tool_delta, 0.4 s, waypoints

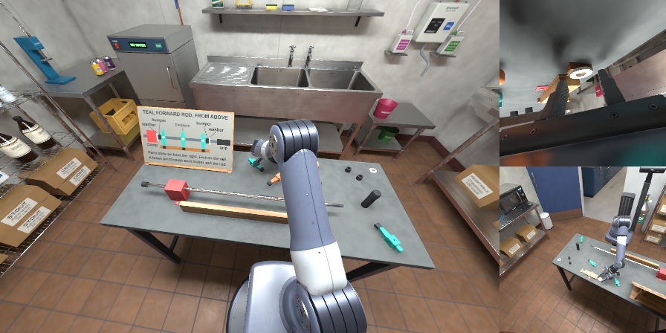R 169 644 639, 56 70 44, -61 -1 79, 47. Base. Head 8 48. Camera 1525, 0 74 67, 100 0 0

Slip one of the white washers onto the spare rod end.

R503500506500500500500 B500500500
